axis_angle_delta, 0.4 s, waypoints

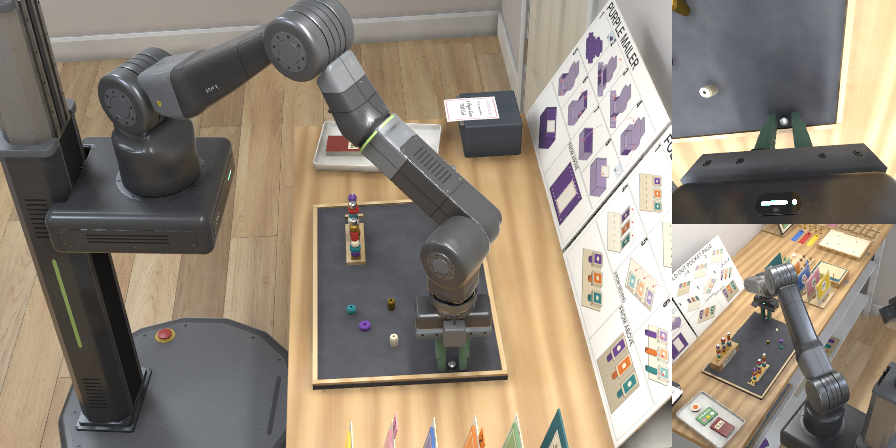R 596 -387 24, 0 0 -100, 100 8 0, 21. Camera 597 -1517 1244, -11 76 -64, 99 9 -6

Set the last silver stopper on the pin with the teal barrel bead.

position: 0.0 0.0 0.8; rotation: 0.17 0.17 -0.97 0.3; gripper: 0.0
